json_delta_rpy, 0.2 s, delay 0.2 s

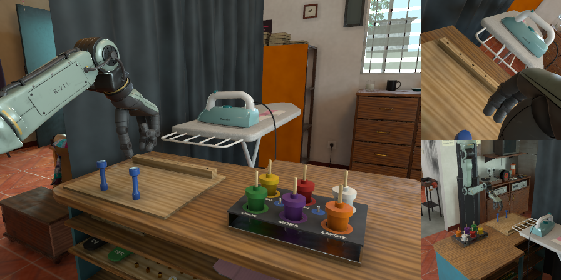R 401 264 152, 1 -1 -100, 78 63 1, 46, tips 20 24 149, 30 89 150, 8 89 149, -13 48 79. Base. Camera 251 -484 349, 42 87 -23, 90 -44 -1

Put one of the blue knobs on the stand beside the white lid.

{"arm": {"position": {"x": -0.4, "y": 0.5, "z": -9.0}, "rotation": {"roll": 0.2, "pitch": -0.3, "yaw": 0.6}, "thumb": {"thumb_x": 0.1, "thumb_y": -1.6, "thumb_z": 0.0}, "index": {"index_x": 1.0, "index_y": 0.5, "index_z": 0.0}, "middle": {"middle_x": 0.0, "middle_y": 0.4, "middle_z": 1.0}}}
